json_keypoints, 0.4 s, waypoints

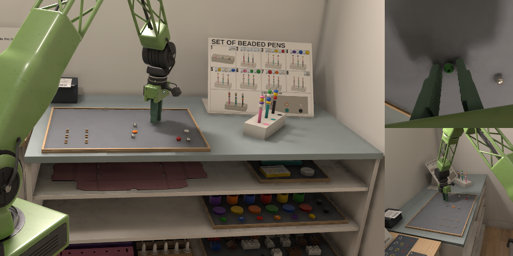R 828 7 12, 0 0 -100, -100 -9 0, 24. Base. Camera -543 -702 579, 86 36 -35, 41 -91 8
{"arm": {"points": [828.7, 6.8, 132.1, 850.0, 8.6, 12.0, 806.3, 4.8, 12.2]}, "base": [0.0, 0.0, 0.000]}

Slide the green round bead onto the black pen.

{"arm": {"points": [828.7, 6.8, 126.1, 850.0, 8.6, 6.0, 806.3, 4.8, 6.2]}}
